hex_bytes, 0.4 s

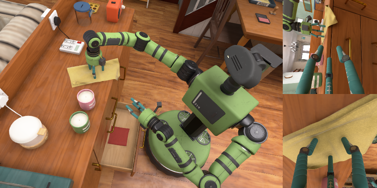R -155 785 641, 0 100 0, 87 0 49, 69. L 55 781 442, -67 18 72, 57 75 34, 41. Camera 1383, 11 83 54, 99 -13 0

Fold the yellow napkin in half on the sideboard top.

8368397FF7F77F748552F8008008008008008009A4
